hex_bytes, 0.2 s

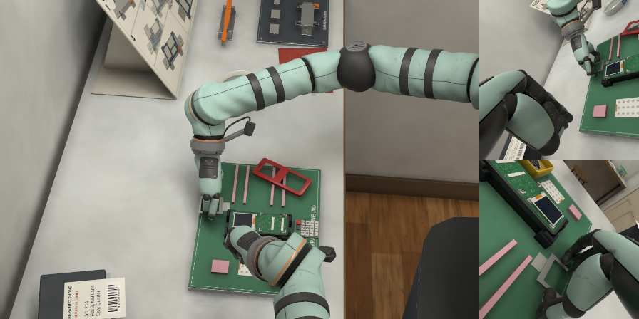R -37 1175 918, 0 100 0, -6 0 -100, 23, tips 13 14 91, 14 63 91, 5 37 62. L 17 1042 706, -13 98 16, 59 21 -78, 0, tips 18 -37 68, 15 -38 104, 5 -37 63. Base. Camera 1185, 1 75 66, 100 -1 0

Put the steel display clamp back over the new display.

7FE8077F6800800800E7A8068187FE8027ED7FE8007FF7DC800800800800800800FFF800800800800800800800800800800800800
